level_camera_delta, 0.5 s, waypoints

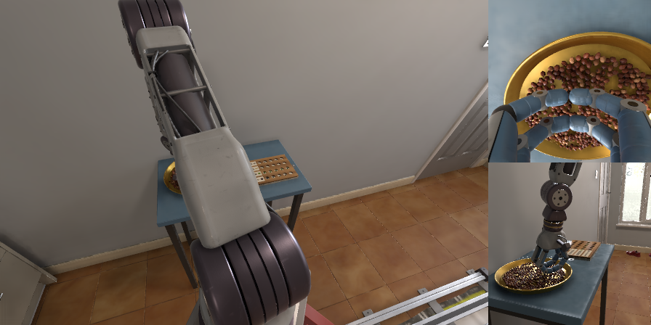R -220 669 645, 5 98 19, -96 -1 29, 1, tips 18 -9 130, 18 8 130, -18 6 131, -18 -6 131. Head -69 42. Camera 706, 0 66 75, 100 0 0

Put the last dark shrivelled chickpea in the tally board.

R681491533500500499499t500502499i500495497m500493497r500507496
